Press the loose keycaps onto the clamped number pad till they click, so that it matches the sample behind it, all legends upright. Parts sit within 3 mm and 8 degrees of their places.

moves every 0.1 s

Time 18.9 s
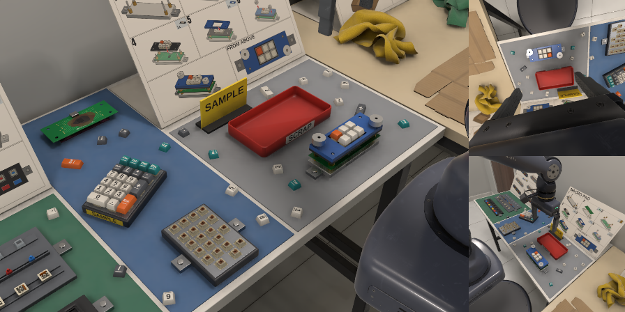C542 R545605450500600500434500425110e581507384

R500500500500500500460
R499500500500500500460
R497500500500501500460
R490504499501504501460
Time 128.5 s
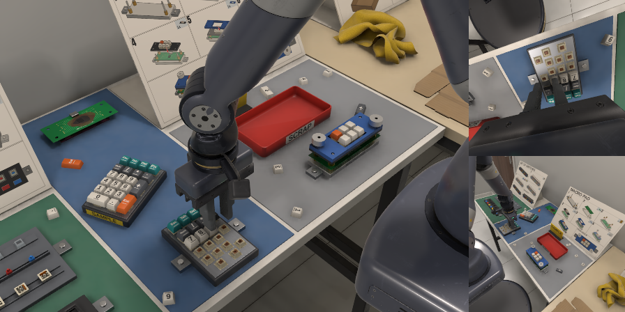C542 R493662394502600502425503434024e528528385

hold
hold
hold
R501503501501500499504
R502497501
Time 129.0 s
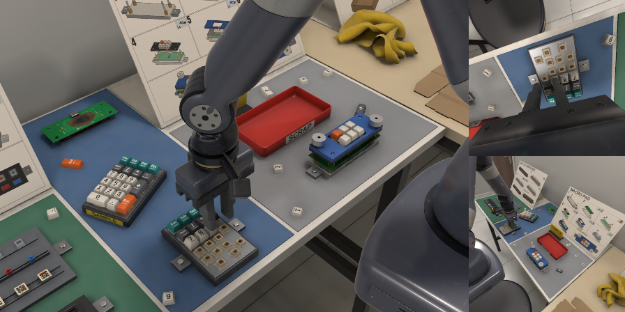C542 R494662394502600502425503434028e528528385

R503493503501501499500
R506491507501503500500
R515484518500507501500
R525478530501511501500
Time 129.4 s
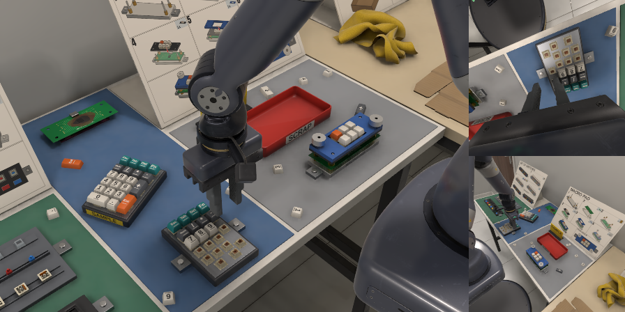C542 R498656400502600502420503440028e533524387

R535478540501514501500
R541482547501517501500
R543489550502518501500
R544496551502518501500
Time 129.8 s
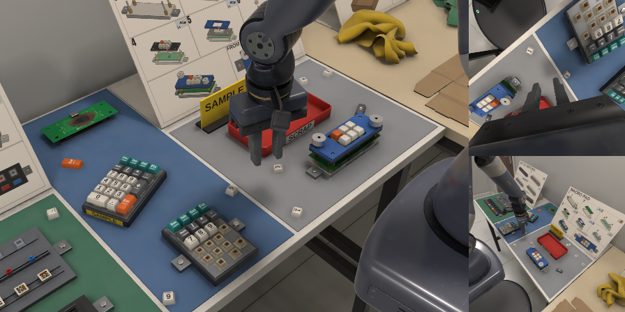C542 R515650420501600504408502462028e547518395

R544499550502519501500
R544499550503519501500
R545499551503519501500
R544500550503518500500
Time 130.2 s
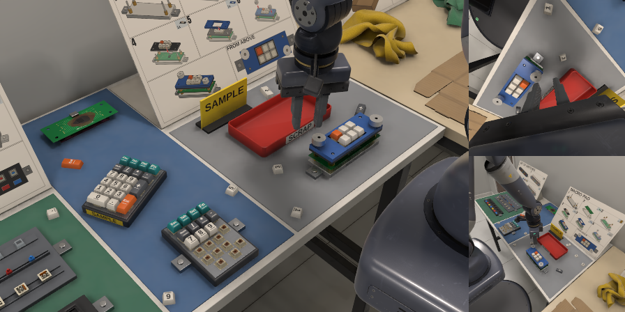C542 R535650442500600506401501489028e558517406

R544500551503519500500
R543500550503519500500
R544502551503519500500
R542505549503517499500
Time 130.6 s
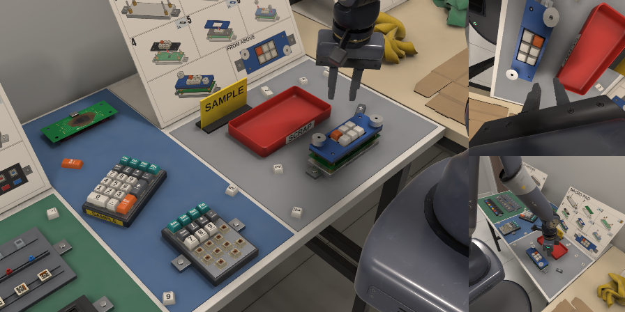C542 R553650463502600510401500517028e567519416

R538514544502516499500
R532522536502514499500
R523526526502510500500
R513524515502505500500
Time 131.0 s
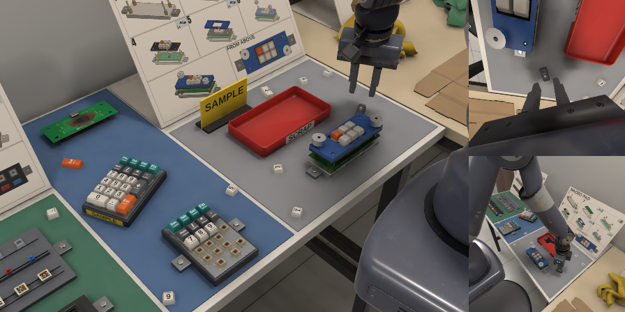C542 R566659477504599511406500534028e572527430

R506517507501502499500
R502509503
hold
hold
R500500499
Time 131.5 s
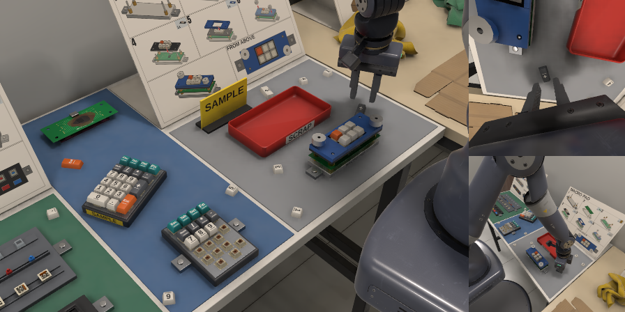C542 R567663478505599511406500535028e572530434

hold
hold
hold
hold
R500500499
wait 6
R501504500500501501497
R501508500500502501500
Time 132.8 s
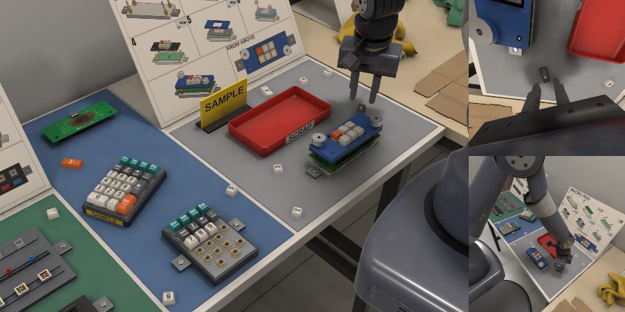C542 R567664478504599511407500536026e572531435

R501510500500501500497
R501510499
R500507499500501500497
R500504499
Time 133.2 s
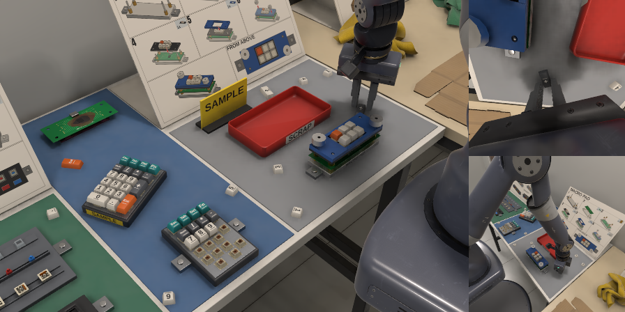C542 R567668478504599511407500537020e571533437

R500501500501500500497
hold
R500499500500500500497
hold
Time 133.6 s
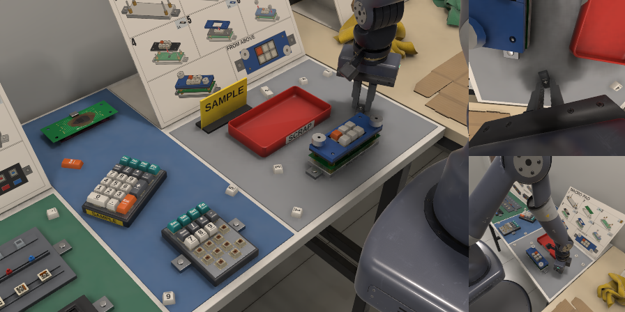C542 R567669478504599512407500537015e571534438

R501500499500500500497
hold
R500499499500500500496
R500497500
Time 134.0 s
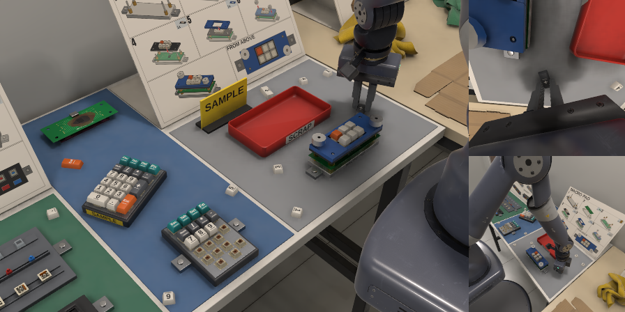C542 R567669478505599511407500537014e571534438

R500493499
R498483497500499500500
R494473493500497500500
R485466482500493500500
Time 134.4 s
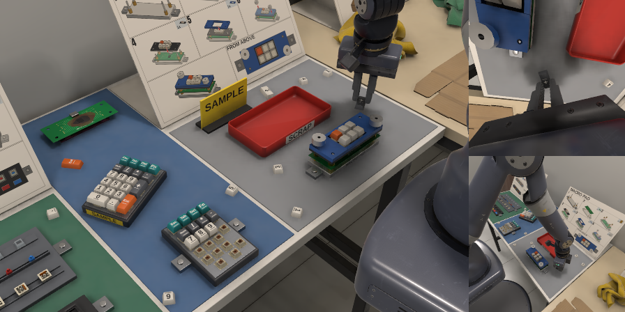C542 R566662477504599512406500535014e571529432

R476465471500489500500
R467471461500485500500
R460480454499483500500
R457490450499481500500
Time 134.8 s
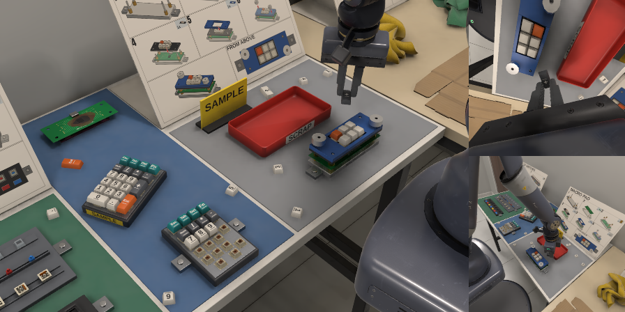C542 R552649461502599513401500515014e567518415

R457497450499481501500
R457500450499481501500
R457500450500481501500
R457500451500481501500
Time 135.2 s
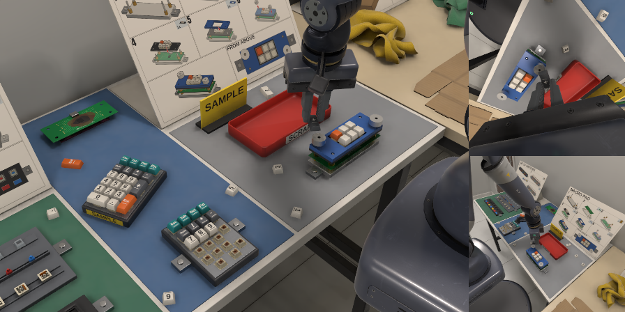C542 R533648439499599513401501486014e559515403

R457500449499481500500
R456501449499481500500
R457501450499481501500
R457501450499481501500
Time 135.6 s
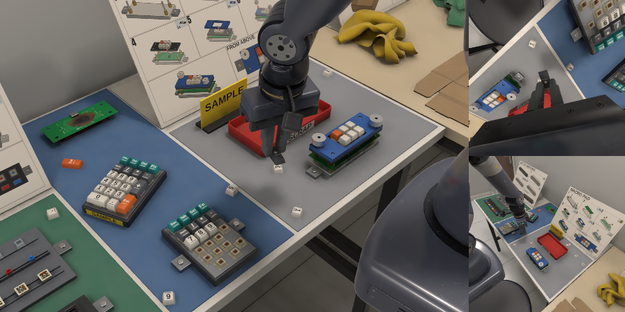C542 R514648418496599512409501459014e550515392

R458500451499482501500
R462501456499484501500
R469503463499486500500
R479509475499490500500
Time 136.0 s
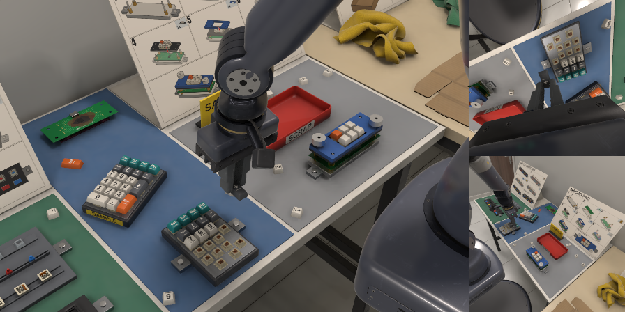C542 R498649399493599510421501438014e543518383

R486516484499494501500
R493520493499497501500
R498520498
R501515500
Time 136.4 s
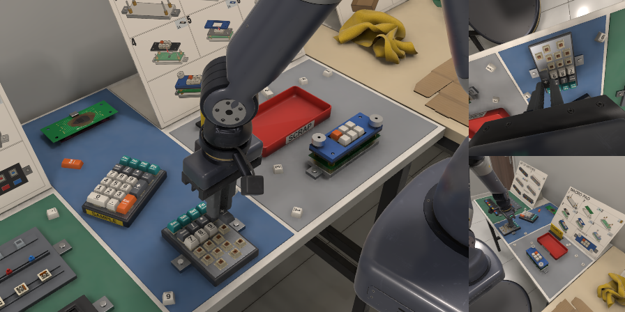C542 R494657394492599509425500434014e534523382

R501508500
R501503500
hold
hold
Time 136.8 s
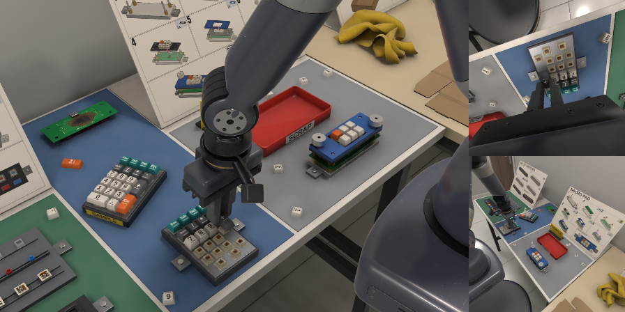C542 R494659394492599509425500434014e532524383

hold
hold
hold
R501499501
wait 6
R502502501
R502504501
R501505500
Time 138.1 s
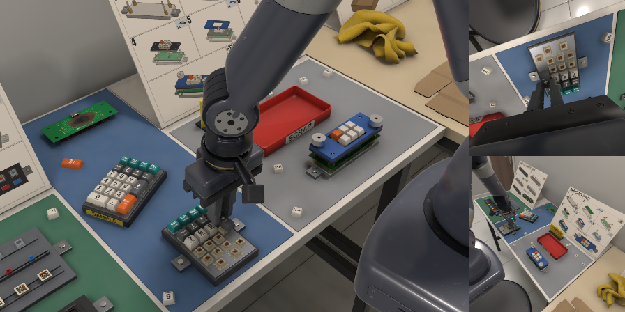C542 R494660394492599509425500434014e532525383

R501504500
R501503500
R501502501
hold
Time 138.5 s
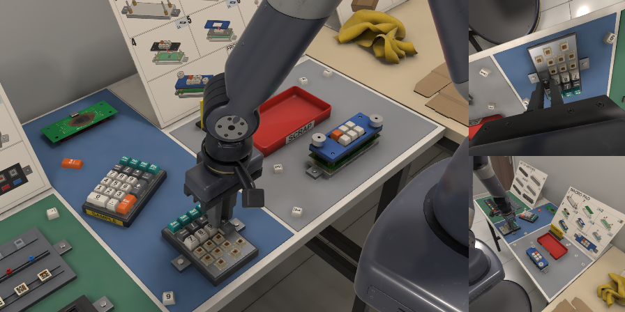C542 R494662394492599509425500434014e530526383

hold
R501500500500500500510
hold
hold
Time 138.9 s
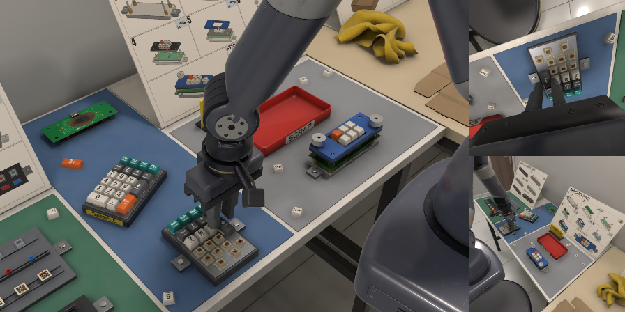C542 R494662394492599509425500434023e530526383

hold
R500499501
R501496501499500497500
R503493501497501494500
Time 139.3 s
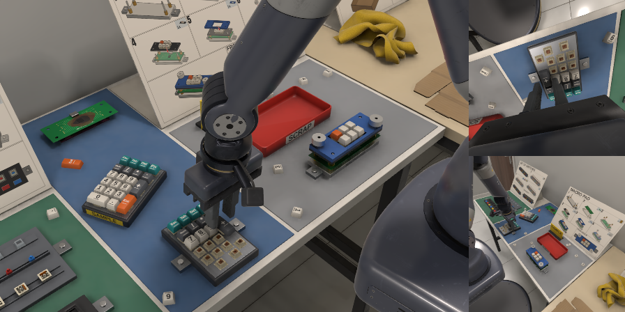C542 R494661395494599508425501434024e531526383

R510495502495501493500
R516499503495500494500
R512504502497500496500
R506508501
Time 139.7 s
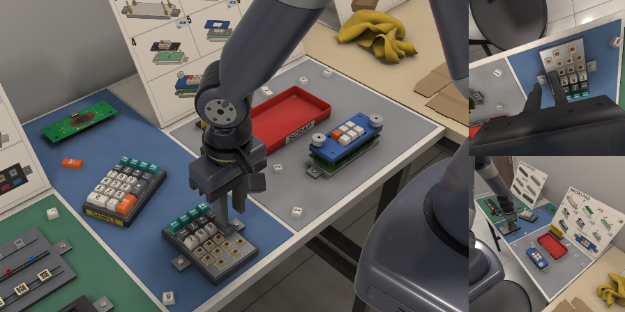C542 R498661395502600502425503434024e531525386

R502510500
R501509500
R501509500
hold
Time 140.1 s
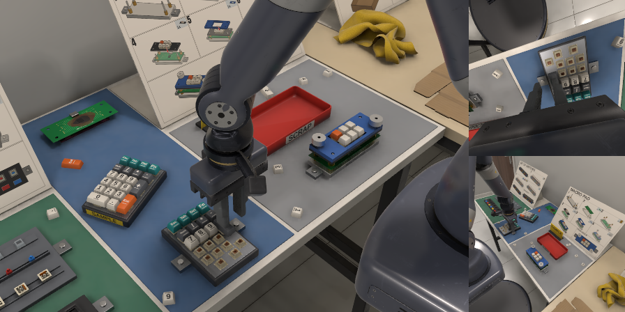C542 R498662395502600502425502434024e530526386

hold
R501502501501500499504
R502496501
R501494502
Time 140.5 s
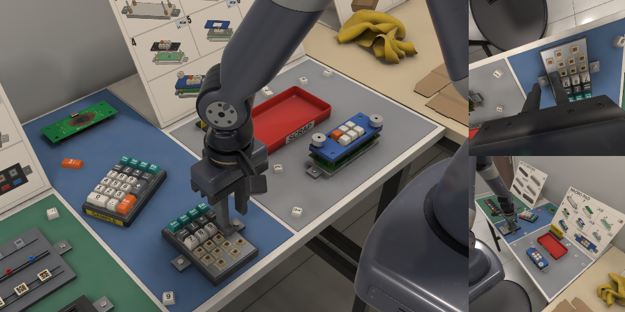C542 R499661396502600502425503434028e531526386

R503493507
R508490520501502500500
R513488533501504501500
R516490546501505502500
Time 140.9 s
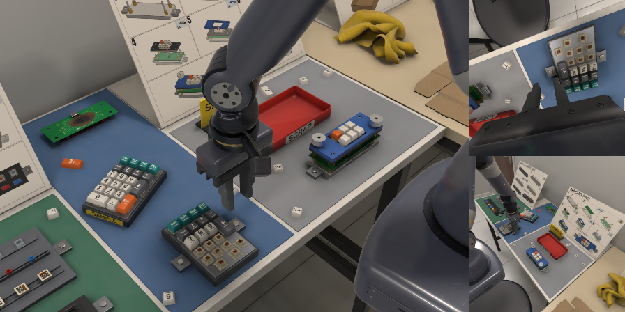C542 R502658403502600503423503436028e535523390

R519494555501506502500
R521496559501506501500
R522498559501506501500
R522500560502506501500
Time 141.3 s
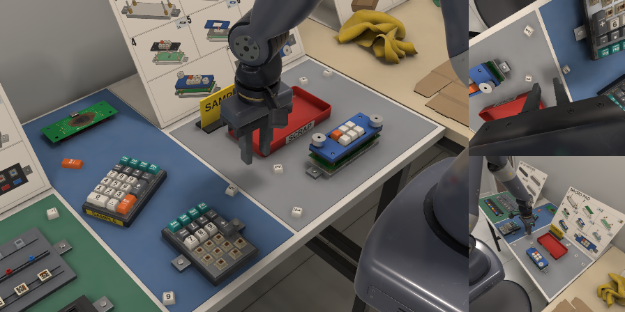C542 R510656428500600504418502443028e543523403

R522500559502506501500
R521500559502506502500
R522500560502506502500
R522499560502506501500
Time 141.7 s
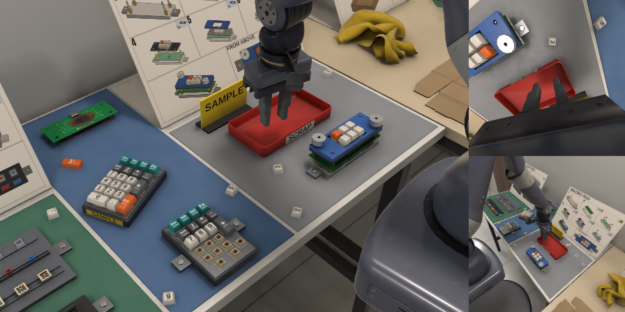C542 R520656454498600506413501451028e549526417

R521499559502506501500
R521500559503507501500
R521500560503507501500
R521500558502506501500
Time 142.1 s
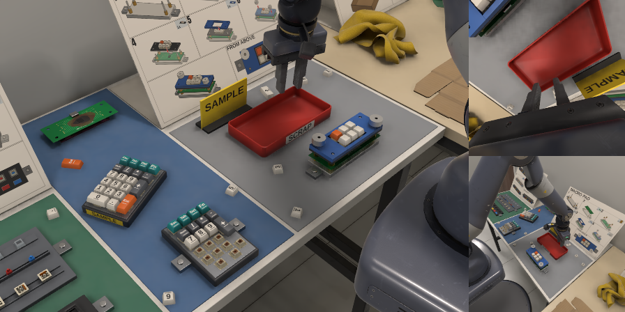C542 R529656480497600509408500460028e555531429

R520501555502505501500
R518505549502505501500
R514510539502504500500
R510514527501503500500
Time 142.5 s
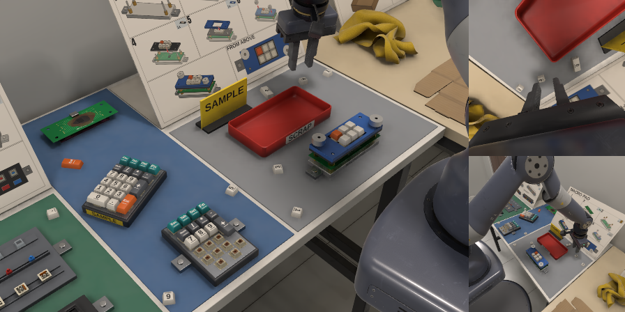C542 R537658501496599511406500466028e560540440

R506515516501502500500
R503511507
R501506502
hold
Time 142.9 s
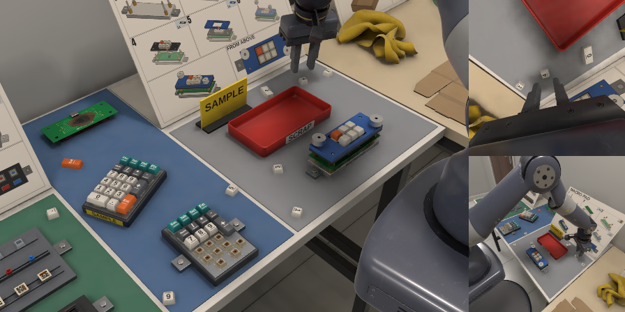C542 R538663506496599511405500468028e560544444

hold
hold
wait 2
R500499498
hold
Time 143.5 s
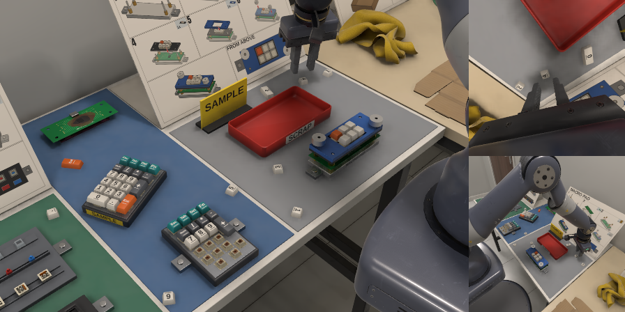C542 R538663506496599512405500468028e560544444

hold
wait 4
R501504499500499500497
R501508499
R501509500
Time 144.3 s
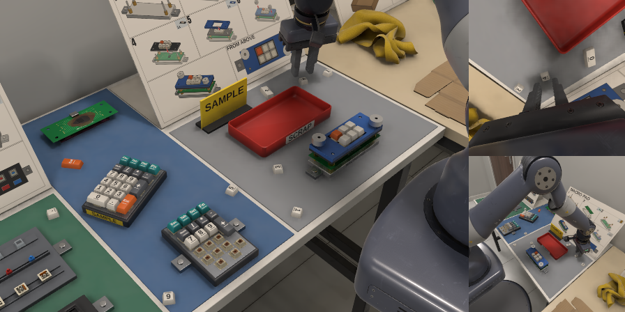C542 R538665506496599511406500467025e560545444

R501508500500499501497
R501506499
R500504499500500500497
R500501499
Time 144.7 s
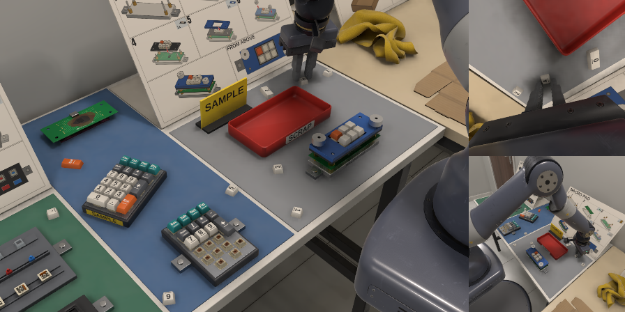C542 R538668506496599511406500467019e559547446

R500500499500500500497
hold
R501499499500500500497
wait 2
R500497500501500500496
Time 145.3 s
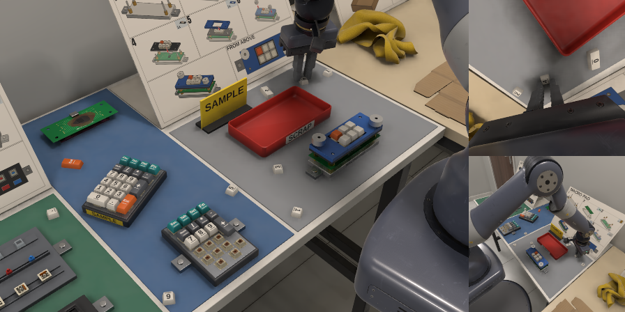C542 R539668506496599511406500467015e559547446

R500493499
R499484496500499500500
R497477492500496500505
R491476480500491500500
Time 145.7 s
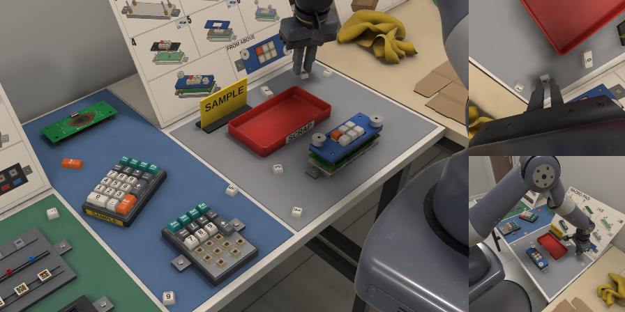C542 R538662504496599512407500464015e560543442

R485479466500485500500
R480486454500480500500
R476492444499475500500
R474497439499473500500
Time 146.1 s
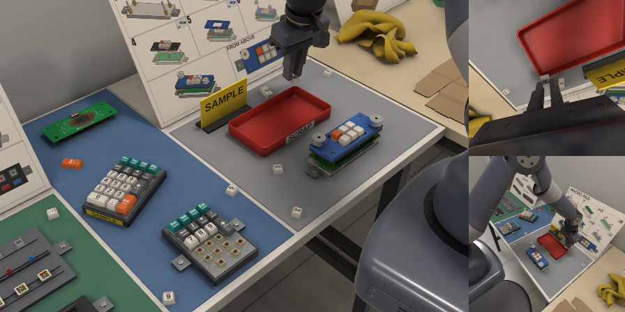C542 R529656485493599510421501439015e557533431

R474499440499474500500
R474500440500473500500
R475500441500473501500
R475499439499473501500
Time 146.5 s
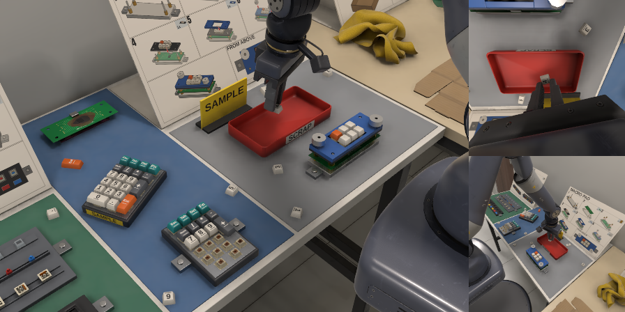C542 R517656459489599507452501412015e550527419

R475499440499474500500
R475499440499474500500
R475500439499473500500
R475500440499473500500
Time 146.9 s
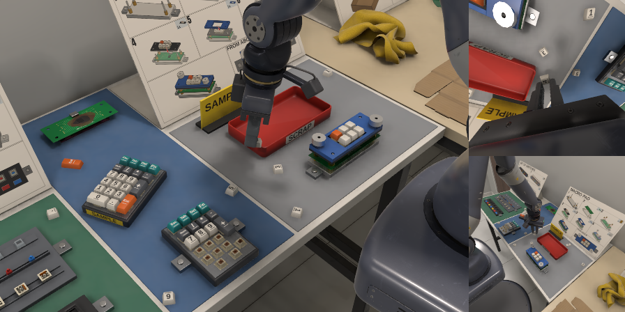C542 R506656433488599502490501400015e544523407

R475500439499473500500
R476499439499473501500
R476499440499473501500
R476499441500473500500
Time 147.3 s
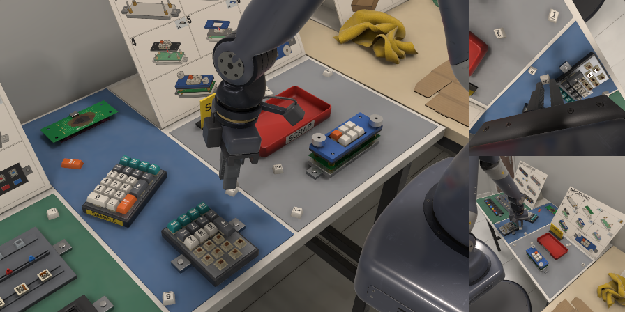C542 R495656406488599497531501405015e537523393

R476500443500474500500
R479500449499478500500
R483500458499482500500
R489501472499487500500
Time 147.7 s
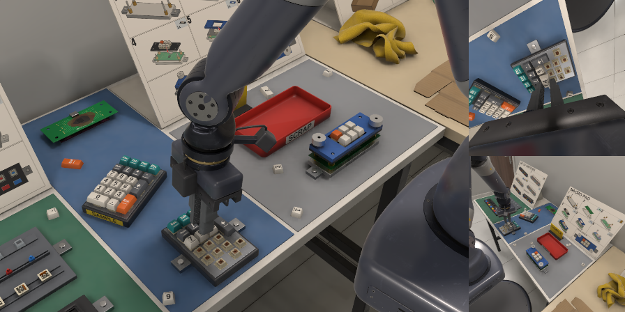C542 R486656384491599494560501420015e532524382

R493502483499492501500
R497504493
R500506498
R500506500
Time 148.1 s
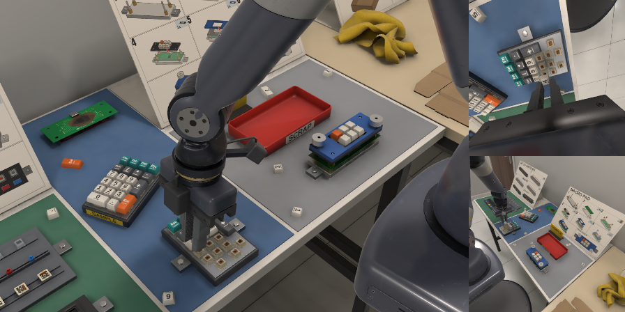C542 R484658379490599492566501425015e530526379

R501503500500499500500
R501501501
R501500501500500500500
hold
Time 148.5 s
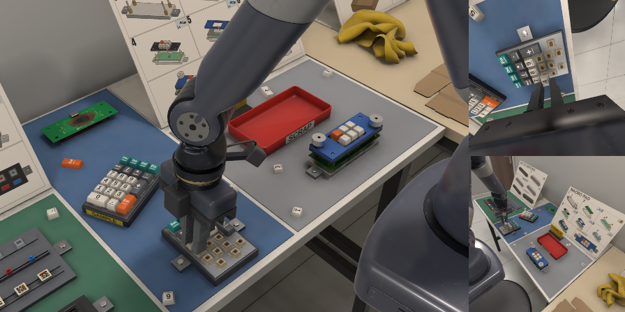C542 R484659379491599492567500425015e529526379

hold
R501499500
hold
R501499501
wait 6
R502502500
R502504500
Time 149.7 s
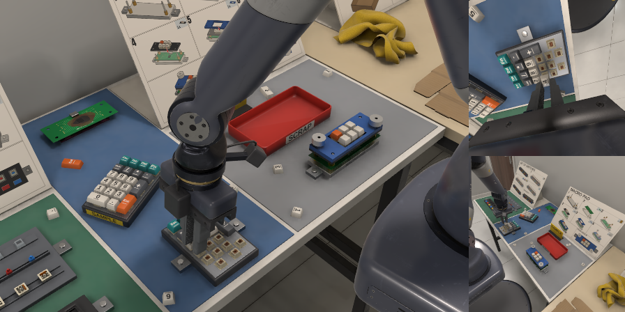C542 R485660379491599492566500425015e529527380

R501504500
R500504501
R501503501
R501502500
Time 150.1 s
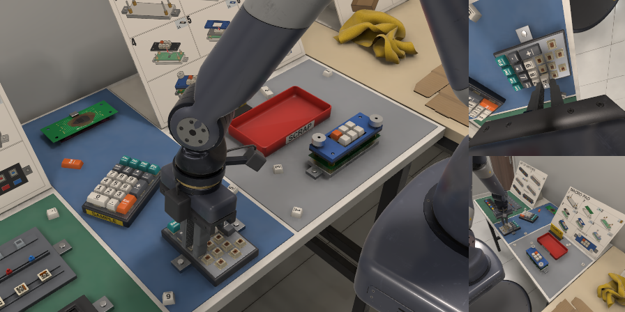C542 R484662380491599492566500425015e527528380

R501501500
hold
hold
R501500500500500500510
hold
